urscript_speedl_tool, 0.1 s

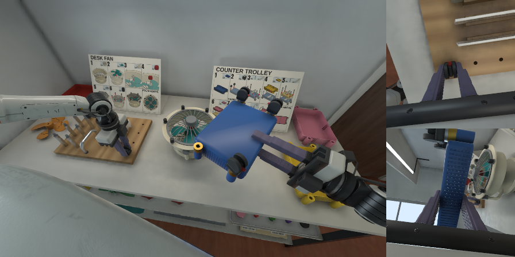R 167 322 242, -79 -1 61, -1 100 0, 44. L -298 551 366, -1 100 0, 14 0 99, 27. Base. Head 23 48. Camera 598, 0 74 67, 100 0 0

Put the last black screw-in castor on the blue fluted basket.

speedl(in_tool([0.000, 0.000, 0.000, 0.00, 0.00, 0.00]), a=5) # right
rq_move(185) # right
speedl(in_tool([-0.020, -0.007, -0.096, 0.02, 0.01, -0.22]), a=5) # left
rq_move(224) # left
set_base([0.000, 0.000, 0.00])
set_head([0.00, 0.00])
